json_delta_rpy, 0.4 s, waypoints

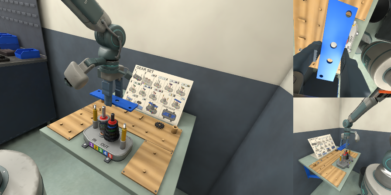R 365 -241 214, 1 -1 -100, -93 36 -1, 55. Base. Camera -104 -390 503, 89 0 -45, 8 -98 16

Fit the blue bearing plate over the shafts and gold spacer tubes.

{"arm": {"position": {"x": -25.7, "y": 9.1, "z": -8.4}, "rotation": {"roll": 0.1, "pitch": 0.4, "yaw": 0.0}, "grip": 0.48}}
